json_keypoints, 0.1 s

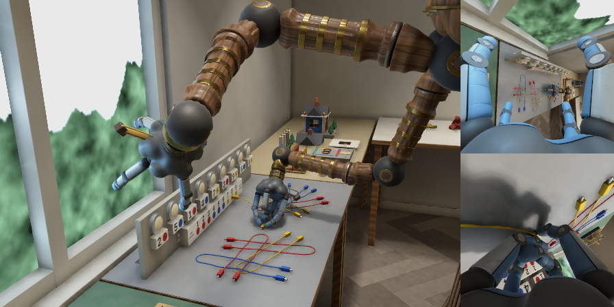R 649 -152 17, 6 64 -77, 7 76 64, 0, tips 0 18 153, 14 0 178, 0 -23 111, -14 0 178. L 704 455 439, 61 -61 -51, 56 -13 82, 195, tips 0 110 179, 110 0 179, 0 -110 179, -110 0 179. Base. Camera 186 1275 747, 37 -88 -29, -93 -38 -3
{"right": {"points": [641.4, -228.5, 109.0, 648.6, -159.4, 10.6, 649.9, -144.1, 23.5], "thumb": [0.0, 17.7, 153.1], "index": [13.8, 0.0, 178.0], "middle": [0.0, -23.2, 110.8], "ring": [-14.2, 0.0, 178.2]}, "left": {"points": [631.1, 527.6, 500.0, 764.3, 440.8, 527.0, 643.8, 468.3, 350.6], "thumb": [0.0, 109.7, 178.8], "index": [109.8, 0.0, 178.8], "middle": [0.0, -109.8, 178.8], "ring": [-109.8, 0.0, 178.8]}, "base": [0.0, 0.0, 0.000]}

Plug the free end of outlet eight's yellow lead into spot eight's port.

{"right": {"points": [641.4, -228.4, 108.5, 648.6, -159.3, 10.1, 649.9, -144.0, 22.9], "thumb": [0.0, 23.0, 145.9], "index": [-2.7, -1.6, 167.9], "middle": [0.0, -26.2, 113.7], "ring": [1.4, -0.8, 168.9]}, "left": {"points": [630.9, 527.7, 500.1, 764.1, 440.9, 527.2, 643.6, 468.3, 350.8]}, "base": [0.2, 0.0, 0.000]}
